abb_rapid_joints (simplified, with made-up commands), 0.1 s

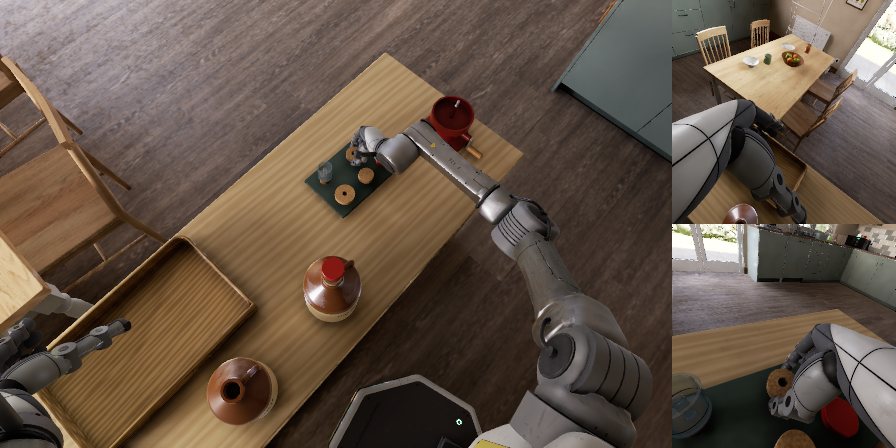R joints 12 48 3 63 -147 43 -125, 634 -628 39, 34 20 -92, 52 -86 0, 22, tips 14 24 134, 16 78 136, 7 47 79, -11 44 70. L joints 90 52 -41 94 -106 91 -66, 649 48 633, 22 -70 -68, -78 -54 30, 104, tips 9 10 133, 25 -112 135, 7 -113 135, -11 -113 131. Torso joints 825. Camera 369 -45 1135, 17 -32 -93, -86 -51 2
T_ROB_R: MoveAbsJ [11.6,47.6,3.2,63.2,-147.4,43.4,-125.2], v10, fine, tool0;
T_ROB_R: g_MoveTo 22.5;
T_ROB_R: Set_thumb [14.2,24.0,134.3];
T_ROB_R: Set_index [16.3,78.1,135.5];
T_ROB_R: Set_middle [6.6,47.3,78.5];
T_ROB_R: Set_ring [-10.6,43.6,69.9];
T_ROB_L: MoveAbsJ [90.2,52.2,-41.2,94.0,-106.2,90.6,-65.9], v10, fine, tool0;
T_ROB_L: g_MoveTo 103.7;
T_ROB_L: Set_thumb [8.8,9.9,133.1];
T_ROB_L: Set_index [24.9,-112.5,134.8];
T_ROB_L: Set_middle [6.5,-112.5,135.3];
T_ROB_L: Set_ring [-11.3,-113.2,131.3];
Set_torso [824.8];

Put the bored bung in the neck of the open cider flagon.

T_ROB_R: MoveAbsJ [11.2,47.6,4.5,65.0,-147.9,45.2,-125.2], v80, fine, tool0;
T_ROB_R: g_MoveTo 6.8;
T_ROB_R: Set_thumb [15.1,40.4,130.5];
T_ROB_R: Set_index [18.5,62.0,131.7];
T_ROB_R: Set_middle [6.5,47.3,76.2];
T_ROB_R: Set_ring [-10.6,43.6,66.9];
T_ROB_L: MoveAbsJ [90.0,52.3,-41.2,94.1,-106.2,90.6,-65.8], v10, fine, tool0;
Set_torso [825.8];
